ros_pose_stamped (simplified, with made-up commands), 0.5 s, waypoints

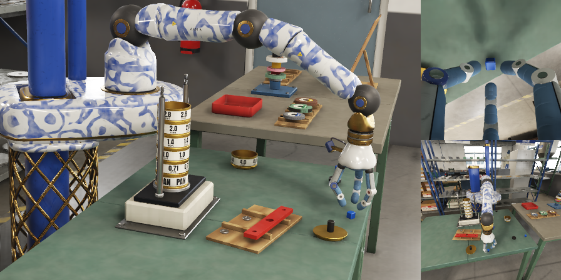R 516 -437 785, 0 1 -100, 98 -19 -1, 31, tips 0 -24 146, 20 12 146, -21 12 147. Base. Camera -350 -1828 1384, 32 91 -28, 95 -32 4
pose: {position: {x: 0.5156, y: -0.4369, z: 0.7849}, orientation: {x: -0.771, y: -0.637, z: 0.000, w: 0.003}}
gripper: {position: 0.0313}
thumb: {thumb_x: 0.0000, thumb_y: -0.0237, thumb_z: 0.1464}
index: {index_x: 0.0202, index_y: 0.0120, index_z: 0.1465}
middle: {middle_x: -0.0206, middle_y: 0.0119, middle_z: 0.1469}
base: {forward: 0.0000, left: 0.0000, turn_left: 0.000}

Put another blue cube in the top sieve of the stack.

pose: {position: {x: 0.5160, y: -0.4365, z: 0.7736}, orientation: {x: -0.766, y: -0.643, z: 0.003, w: 0.001}}
gripper: {position: 0.0199}
thumb: {thumb_x: 0.0000, thumb_y: -0.0177, thumb_z: 0.1464}
index: {index_x: 0.0162, index_y: 0.0090, index_z: 0.1465}
middle: {middle_x: -0.0146, middle_y: 0.0083, middle_z: 0.1465}
base: {forward: 0.0001, left: 0.0000, turn_left: 0.000}
